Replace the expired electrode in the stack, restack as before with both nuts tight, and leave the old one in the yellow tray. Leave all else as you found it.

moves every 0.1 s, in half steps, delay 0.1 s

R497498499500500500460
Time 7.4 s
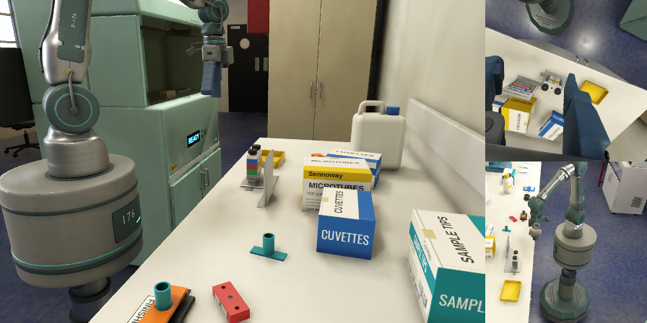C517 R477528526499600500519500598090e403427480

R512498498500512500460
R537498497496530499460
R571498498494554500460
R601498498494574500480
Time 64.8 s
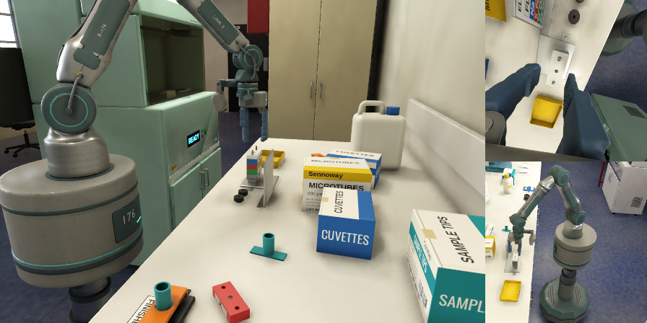C517 R503562515500600500404500527044e434438488

R500568500
R501562497
R499546496
R499528496500500500480
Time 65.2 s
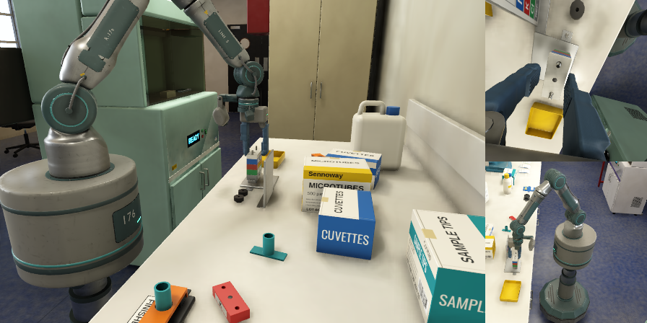C517 R503575516500600500404500527044e440443491

R499512498
R499502498
hold
R497496499
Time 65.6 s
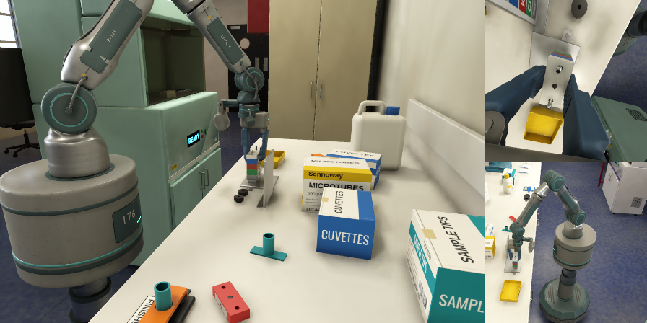C517 R504578515500600500404500527033e443445492

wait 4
R497476499
R497452499
R497432499
R493428492
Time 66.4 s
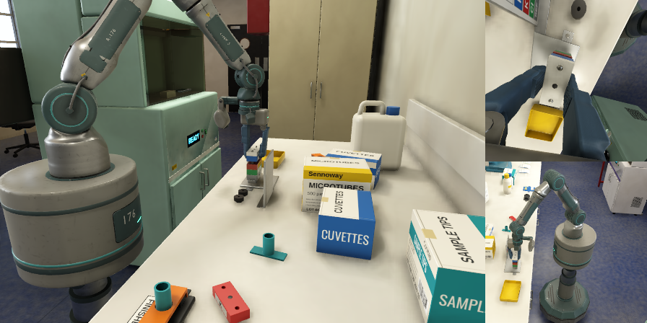C517 R504574516500600500404500527033e440443491

R472434470
R445444441
R423464415
R412484402
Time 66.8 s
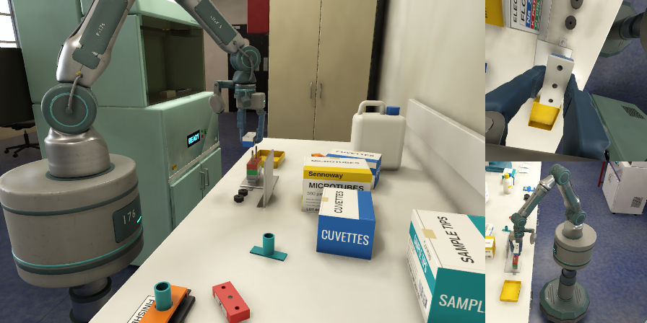C517 R499562510500600500404500527033e430436485

R409510399
R414534407
R435572430
R459604457
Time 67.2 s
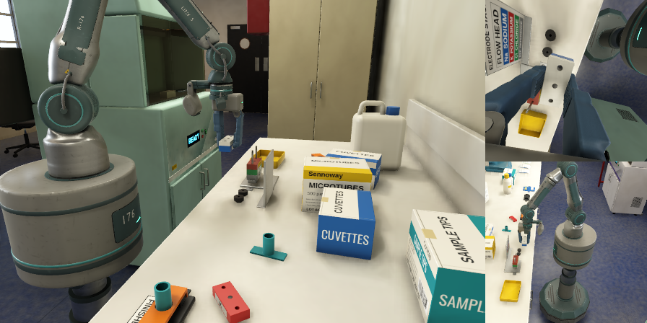C517 R482563492500600501404500527033e417430477

R481622481
R492618494
R496596499
R497572499
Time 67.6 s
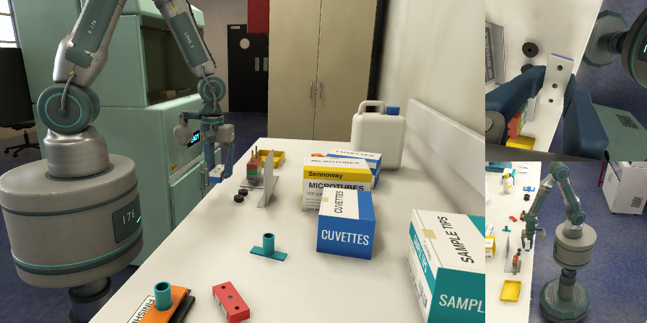C517 R477585486499600500404499527033e433437478

R497542499
R497522499
hold
R497500499
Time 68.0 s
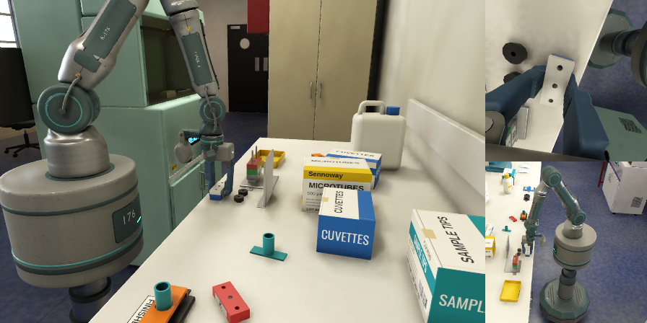C517 R476596486500600500404500527033e444443480

hold
hold
R498498501500500500511
hold
hold
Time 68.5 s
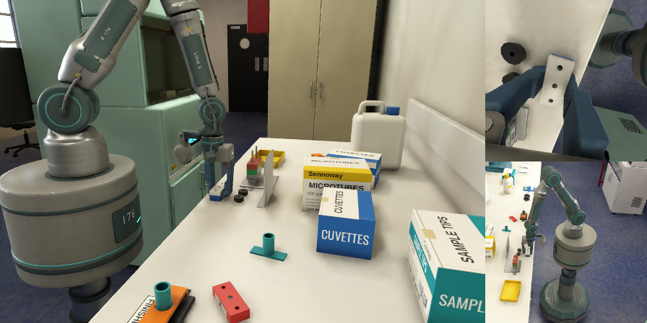C517 R476597486500600500404500527033e444443480

hold
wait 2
R497496499
R494492500
R491484499
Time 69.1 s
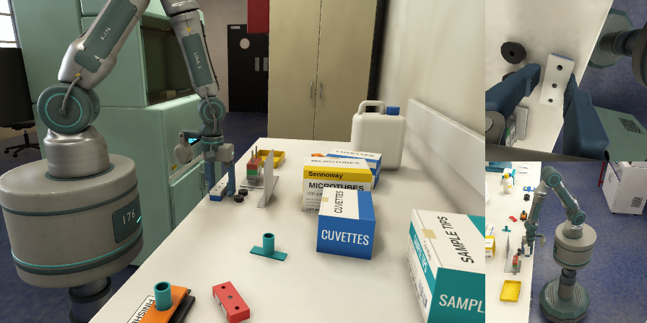C517 R476596486500600500404500527044e444443480

R494474500
R497464499
R497454499
R497432499
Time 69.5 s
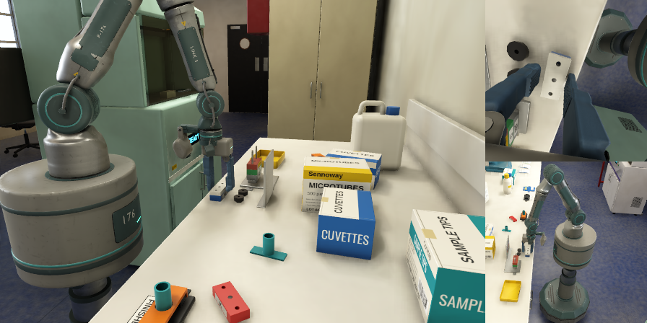C517 R476591486500600500404500527044e440440480

R497402499
R510382511
R528380530
R555406559
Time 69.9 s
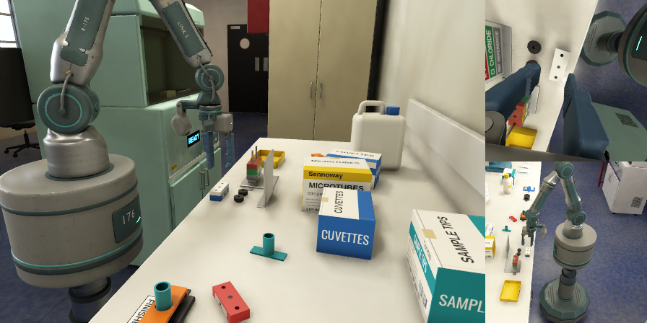C517 R478569489500600500404500528044e420431477

R578444583
R590482600
R594502605
R579514591502500499500
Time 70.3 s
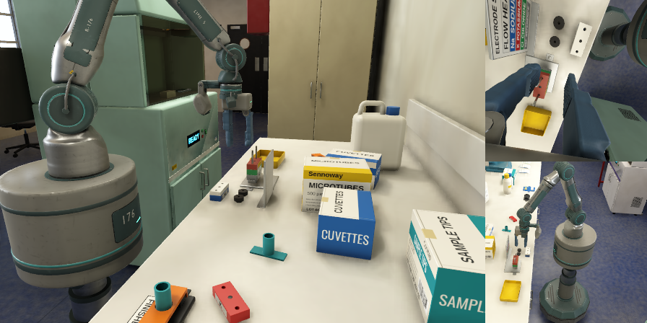C517 R492562504499600499404499527044e424433481

R554526564
R529536534
R511538513
R503540503
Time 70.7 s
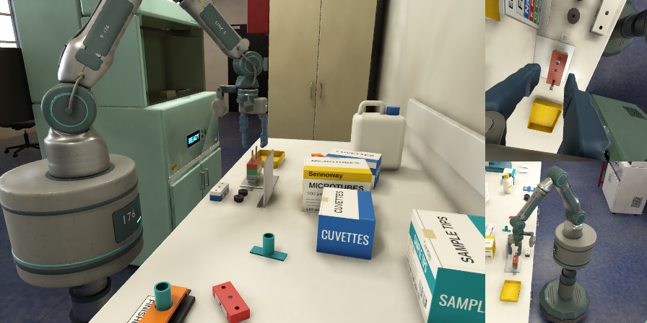C517 R503568515499600500404499528044e436440489

R498546501
R497550499
R497548499
R499538498
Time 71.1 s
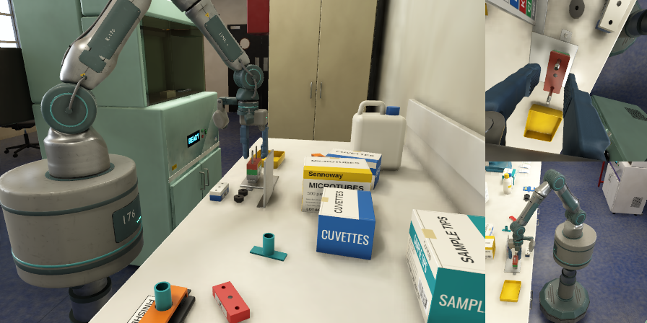C517 R503578516499600500404499528044e441444491

R499524498
R501512497499500498480
R501502497
R501498497
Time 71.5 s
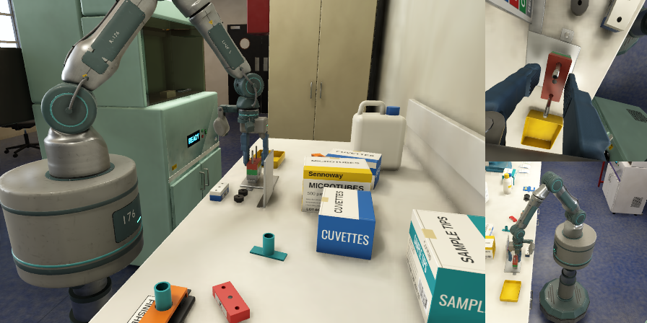C517 R504583515500600500404500528044e445446493

hold
hold
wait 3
R497480499
R497460499
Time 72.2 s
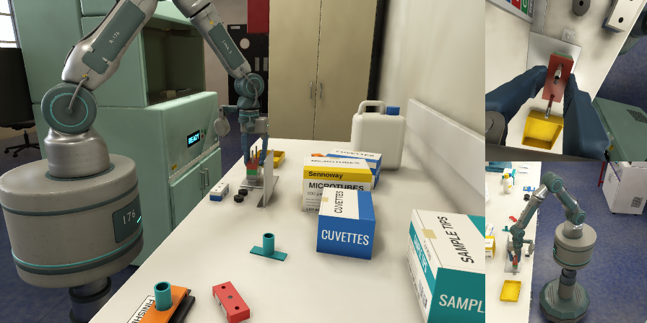C517 R504583515500600500404500527033e445447493

R497442499
R497436497
R497434497
R499434504502500499500
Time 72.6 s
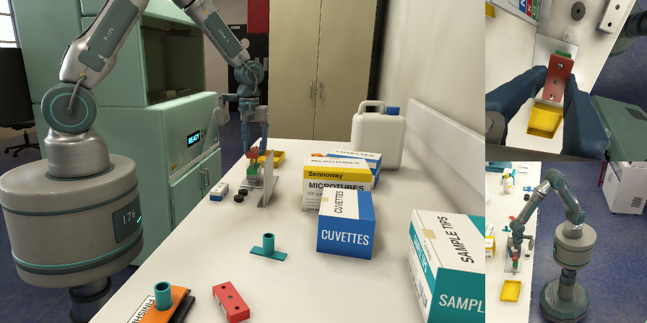C517 R504572515500600500404500528033e440443491

R509442537502500495500
R522452575505500490500
R532472608508500487500
R537488623510500486500
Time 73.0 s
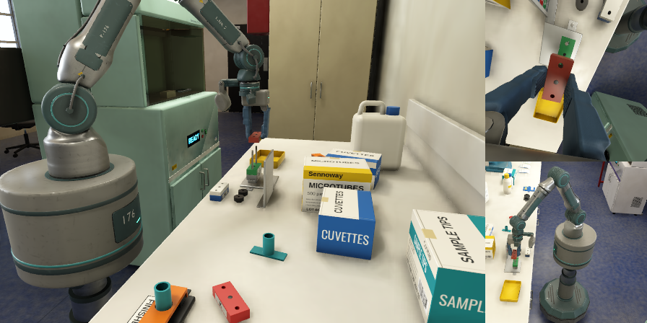C517 R507561525504600502404504528033e435440491

R537498629
R536498632504500499500
R533500630498500507500
R531510623496500512500
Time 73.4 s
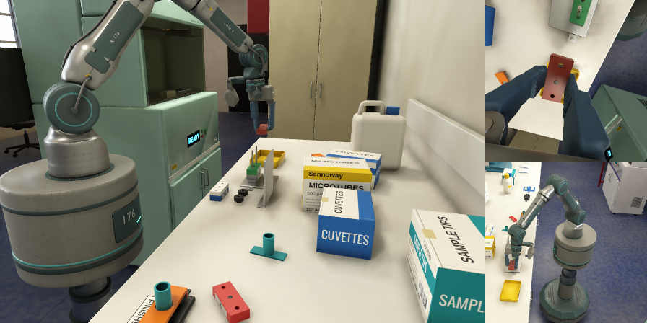C517 R515561551508600505404506528033e440446502

R525542600493500511500
R516574571494500508500
R508578535
R501560510
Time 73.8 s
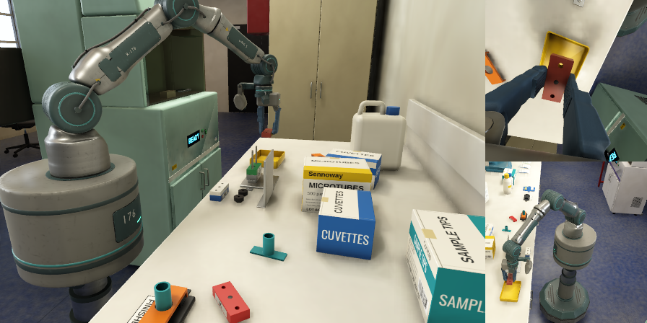C517 R520571570500600499404500528033e450463517

R499528498
R497510497502500499500
hold
hold
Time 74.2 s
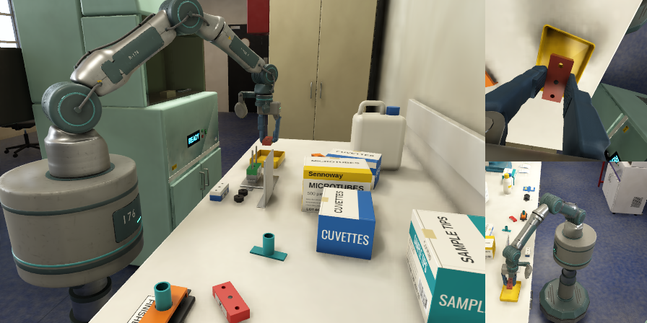C517 R520577570500600500404500528033e453467520

hold
R497516497500502500500
R495538498500506500500
R495562498500508500500
R496566499500506500500
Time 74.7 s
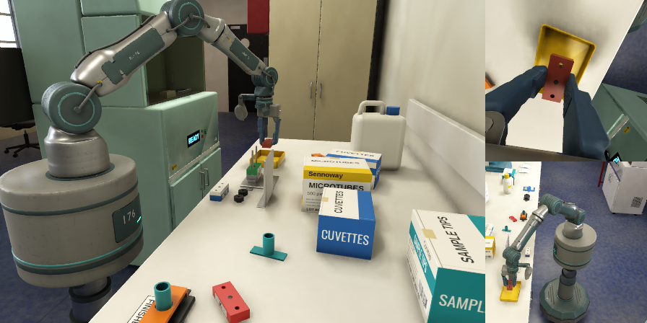C517 R520581570500600500404500530033e454469520

R496560499
R496546499
R497528497
R497514497
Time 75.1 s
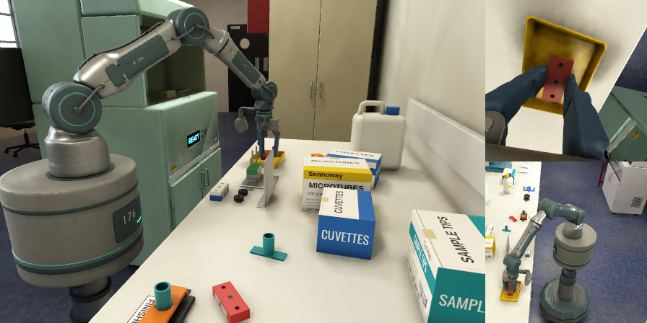C517 R520594570500600500405500532033e457476523

R499502498
hold
R497498499
hold
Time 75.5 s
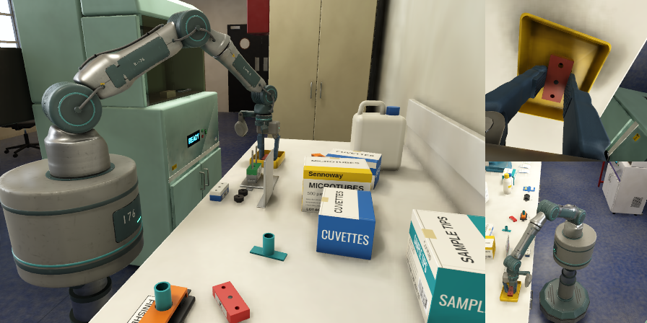C517 R520595570500600500405500532033e457476523

hold
R497498499500502500510
R497498499502502499509
R497498499502500499500
hold
R497494499
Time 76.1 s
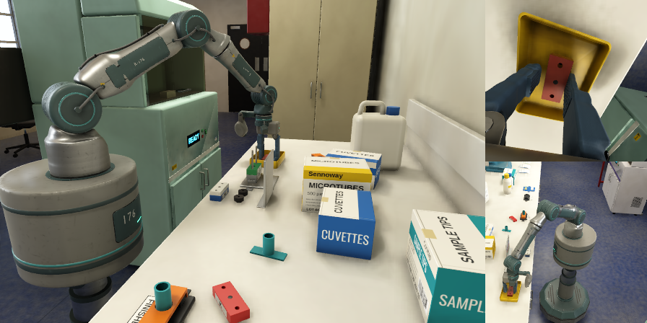C517 R520596570500600500405500533042e457476523

R494492500
R492484501
R494474500500500500503
R497462499
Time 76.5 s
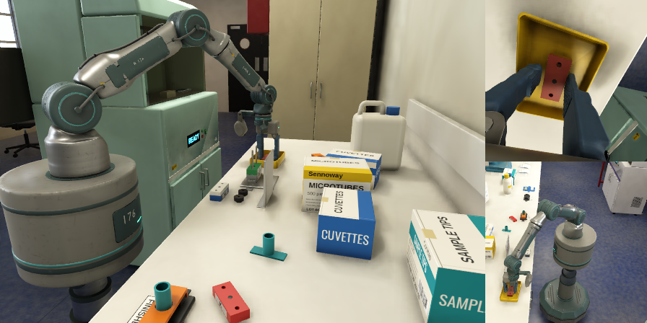C517 R519595570500600500405500532042e457475523

R499454498
R499432498500506500500
R498402501500518500500
R497376499501530497500
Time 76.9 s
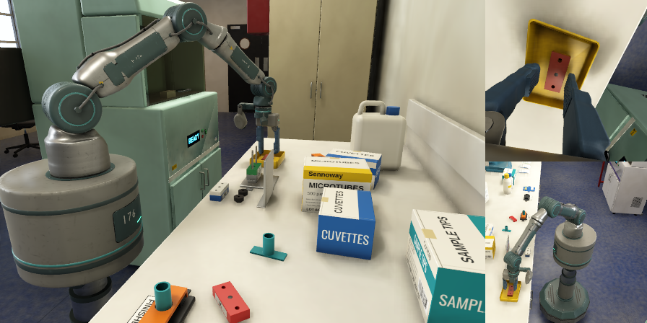C517 R519586570500600500406500534045e454471521

R495364491502538495500
R488378466509540488500
R475408430517542477500
R463446396527542467500
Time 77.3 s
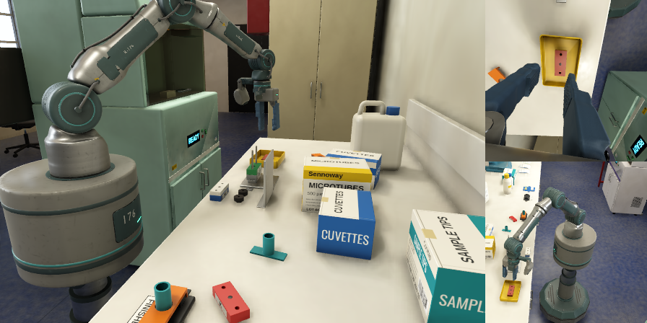C517 R518562569504600503416502555045e446457515

R457472379531540461500
R457490373527536469500
R458498370519534481500
R463500367509534495500
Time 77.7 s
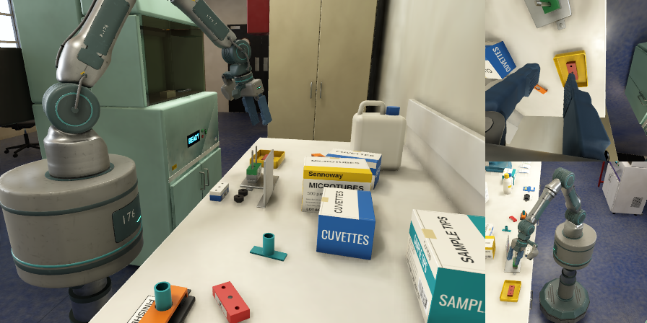C517 R511554546530594517436507577045e427437495

R465498364503534503500
R464498362500536506500
R463498360498536507500
R465498360496536508500
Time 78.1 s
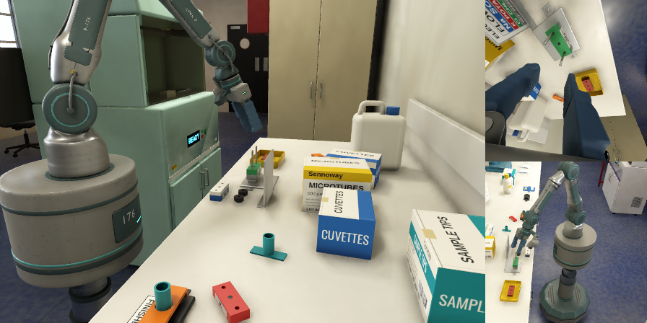C517 R504555520535593514456503590045e417431483

R467498359496536508500
R466500357498536505500
R466500357498536505500
R466498355498536505500
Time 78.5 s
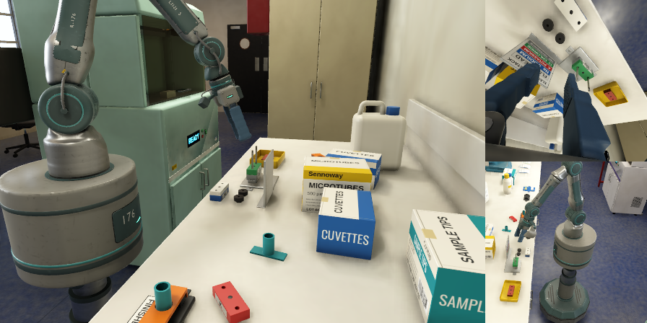C517 R497555493534594505479502598045e409428475

R466498357495536504500
R466500355495536504500
R466500355496536501500
R466498355496538501500
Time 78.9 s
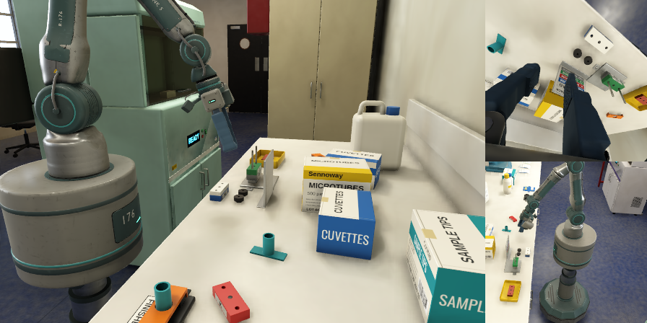C517 R490555465532595497504502600045e403426469

R466498355496538501500
R466498355496538499500
R465500353496536499500
R467498353495536498500
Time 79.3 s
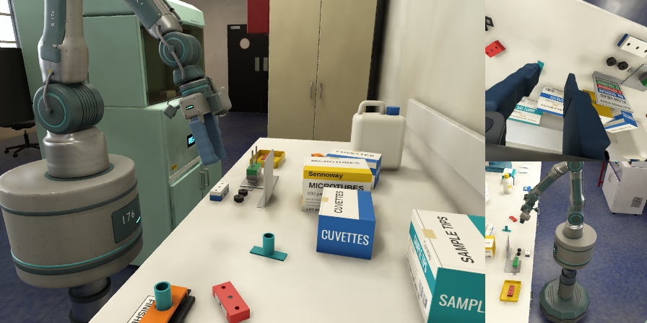C517 R484555437531594488529502596045e401426465

R473498351495536498500
R495498353501536502500
R524500358513536512500
R551500361522536520500
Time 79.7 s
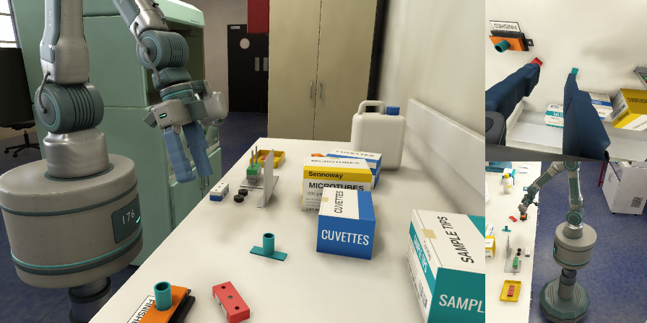C517 R479555408528594481551502586045e405427458

R560502364526536527500
R553518375526538527500
R547548388523542524500
R535584418515544518500
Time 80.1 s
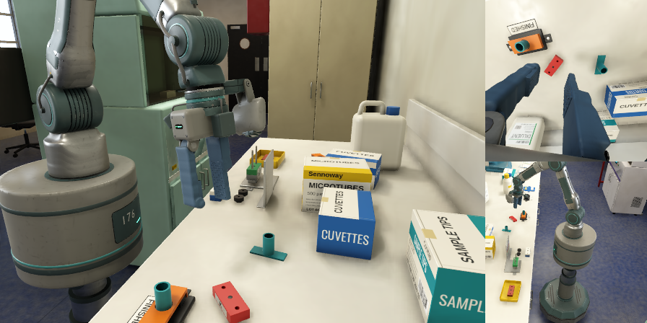C517 R489556381509599494571498570045e424438437

R522612454508540510500
R507610485501532504500
R500586500500522500500
R499550503497514499500
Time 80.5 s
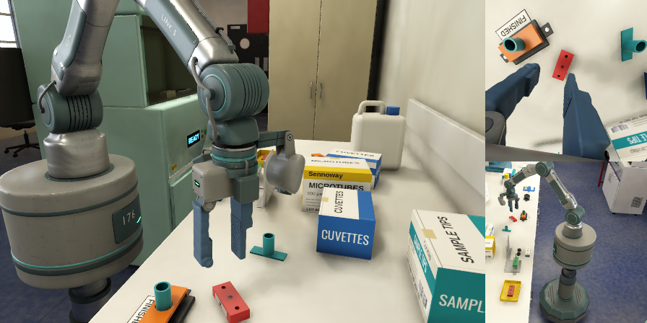C517 R494576369499600501588500548045e439454421

hold
R501502502
hold
hold
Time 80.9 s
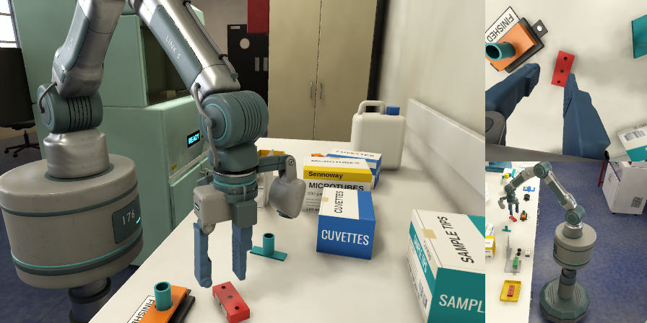C517 R495582369500600500591500542045e441457419

hold
hold
R498496505
R498496507
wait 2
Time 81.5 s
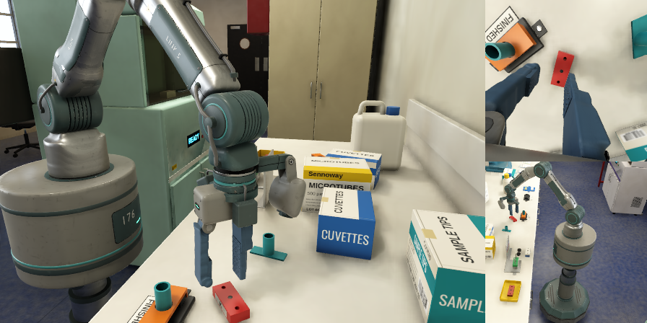C517 R495582369500600500591500542045e441457419

hold
R501510504
R504524505
R509538507
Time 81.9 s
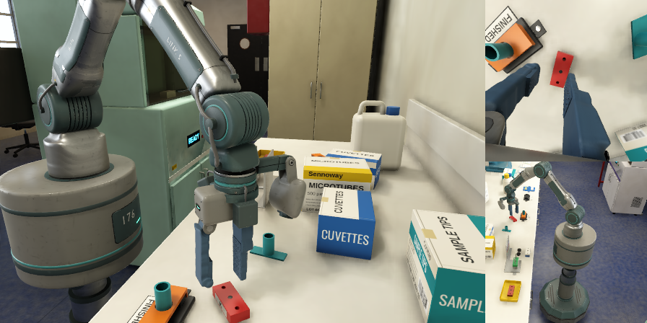C517 R495584370500600500591500542045e441457419

R508542506
R504544505
R499542503499502498500
R497530503
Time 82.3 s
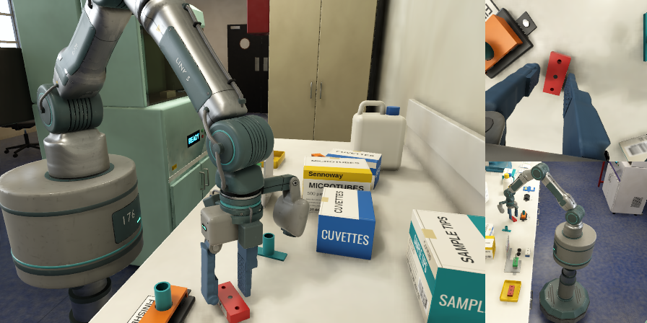C517 R497593370500600500591500542045e445462417

R494518502500500500479
hold
R496500499
hold
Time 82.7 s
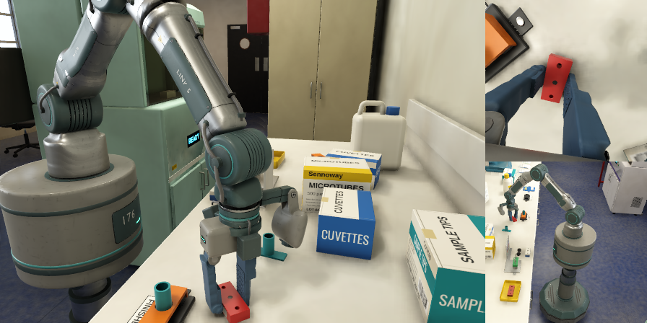C517 R496597370500600501591500542033e447465416

hold
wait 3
R497470503
R497442503499498498500
R497404503499484498500
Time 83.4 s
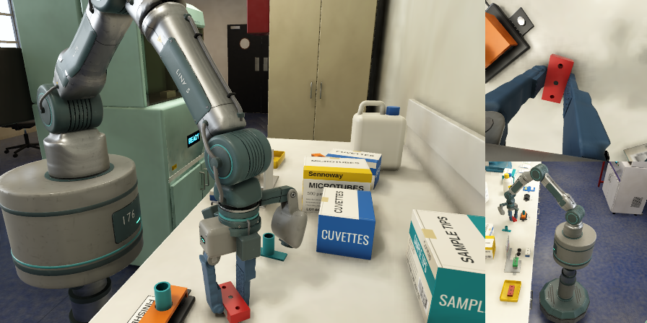C517 R496596370500600501591500542033e446464416

R496384506500468500500
R495366510498454501500
R488364521497448499500
R473380550491442493500
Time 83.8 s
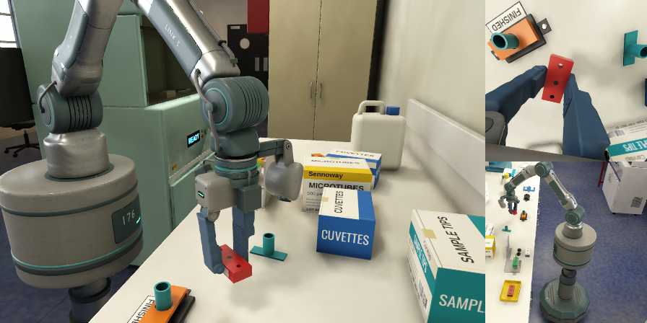C517 R495574371501600500581500558033e438453423

R457406583484440484500
R444446613475442477500
R438476626470448476500
R437496628471452478500
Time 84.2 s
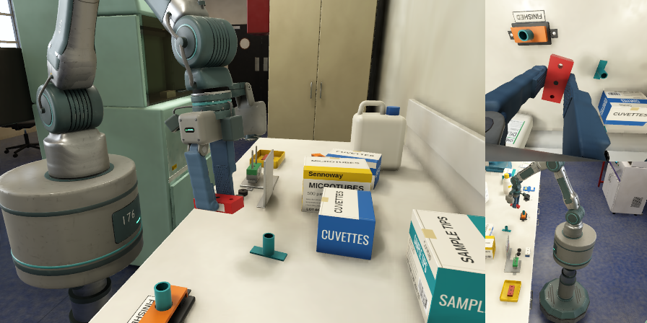C517 R488555385512599491552502586033e422436441

R442498629475452483500
R463500634485452493500
R491500641492450501500
R517500645498450507500
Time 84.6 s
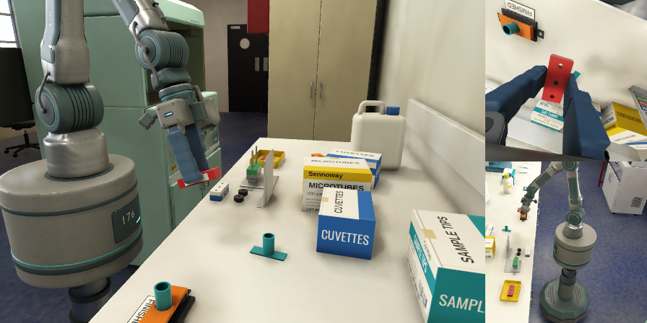C517 R478555411529593480521514597033e403427459

R530500644500450506500
R532498644501450504500
R532498644501450502500
R531498642500450500500
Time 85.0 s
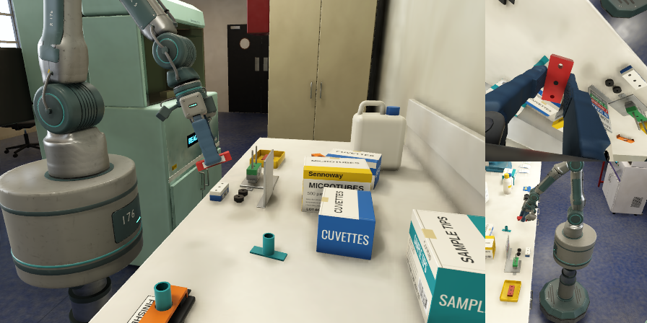C517 R482555438531594487487518598033e400426466

R531500642500452500500
R533500641500452500500
R533498641500452500500
R535498640499450503500
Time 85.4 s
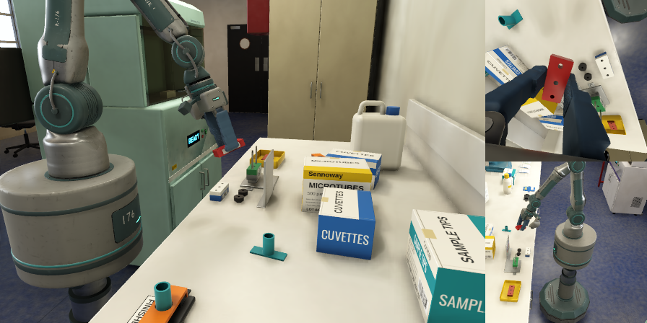C517 R489555466534594496456520587033e401426470

R534498639496450508500
R537500635493452522500
R540502630489452534500
R540512624487448541500
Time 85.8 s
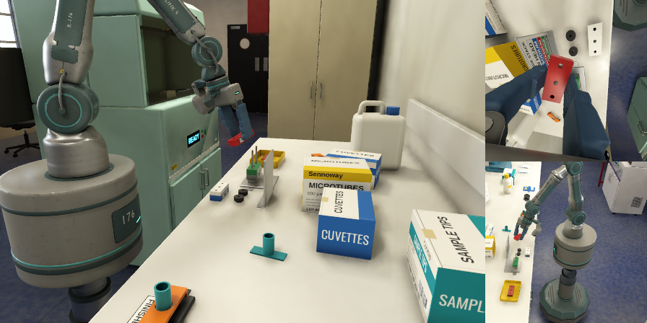C517 R496555492528596503428519567033e411428475

R536526613489446540500
R524544579493452528500
R512552540497464516500
R501536510500480506500
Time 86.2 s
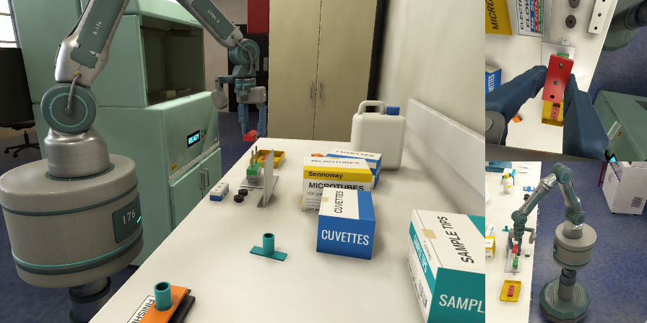C517 R503560514503600500407502536033e431437487

hold
hold
hold
hold
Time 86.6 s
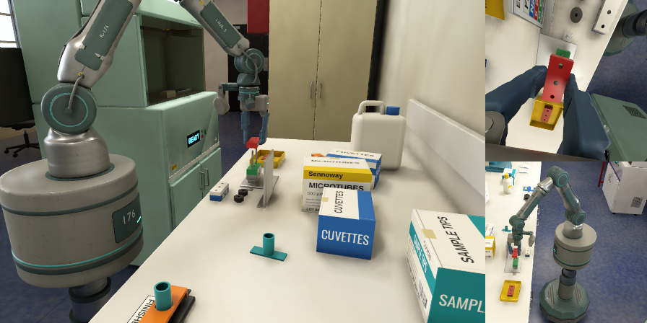C517 R504565516500600500404500527033e436440489

hold
hold
R498498494
hold
hold
